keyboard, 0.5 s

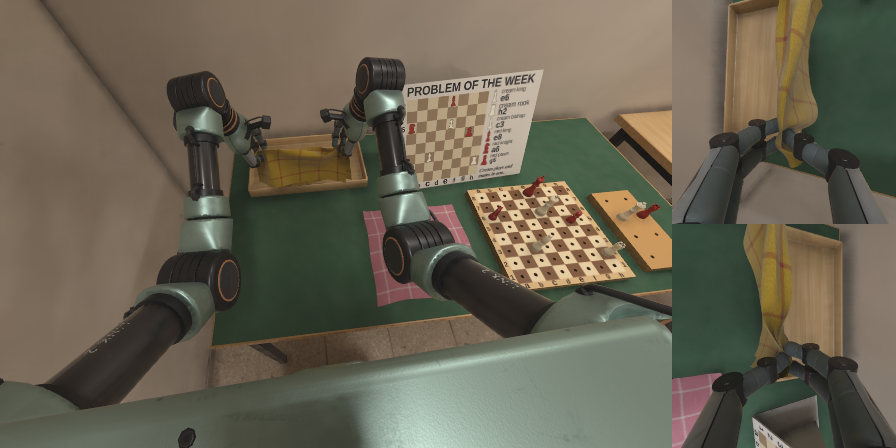R 11 488 551, -30 91 28, -13 -33 93, 0, tips 0 -3 143, 12 9 146, -12 10 145. L -193 489 521, 20 91 36, 14 34 -93, 0, tips 0 6 143, 12 -8 145, -12 -8 146. Base. Head -9 57. Camera 669, 0 84 54, 100 0 0

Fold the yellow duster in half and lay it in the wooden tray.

B 69 -20 0.7
